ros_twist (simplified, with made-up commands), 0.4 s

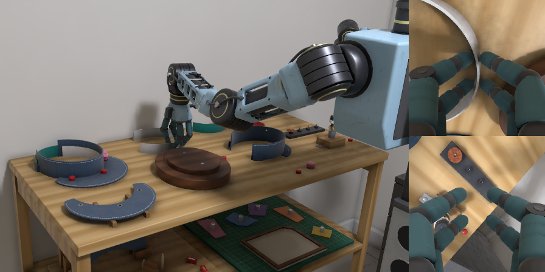R 492 -269 976, 38 -3 -93, 67 -69 29, 21, tips 19 -19 131, 19 19 131, -19 19 131, -19 -19 131. L 623 223 829, 7 1 -100, -98 -18 -7, 6, tips 19 11 131, 19 -12 131, -19 -11 131, -19 12 131. Base. Camera -548 987 1365, 75 -56 -34, -58 -81 5

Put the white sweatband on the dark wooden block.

right_twist: {linear: {x: 0.000, y: 0.000, z: 0.000}, angular: {x: 0.00, y: 0.00, z: 0.00}}
right_gripper: {position: 0.021}
right_thumb: {thumb_x: 0.000, thumb_y: 0.000, thumb_z: 0.000}
right_index: {index_x: 0.000, index_y: 0.000, index_z: 0.000}
right_middle: {middle_x: 0.000, middle_y: 0.000, middle_z: 0.000}
right_ring: {ring_x: 0.000, ring_y: 0.000, ring_z: 0.000}
left_twist: {linear: {x: 0.000, y: 0.000, z: 0.011}, angular: {x: 0.00, y: 0.00, z: 0.00}}
left_gripper: {position: 0.001}
left_thumb: {thumb_x: 0.000, thumb_y: -0.015, thumb_z: -0.003}
left_index: {index_x: 0.000, index_y: 0.018, index_z: -0.005}
left_middle: {middle_x: 0.000, middle_y: 0.018, middle_z: -0.005}
left_ring: {ring_x: 0.000, ring_y: -0.017, ring_z: -0.005}
cmd_vel: {linear: {x: 0.000, y: 0.000}, angular: {z: 0.000}}
